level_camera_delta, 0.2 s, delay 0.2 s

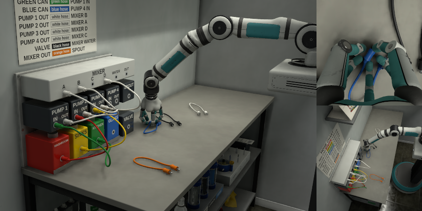R -17 621 1780, 1 94 34, 75 22 -62, 32, tips 0 -25 146, 23 -8 146, 14 20 146, -13 18 146, -23 -7 147. Base. Camera 641, 1 29 96, 100 -3 0

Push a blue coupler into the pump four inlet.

R501509500500500500495t500504500i500500500m497497500r501498501l504501500 B500500500
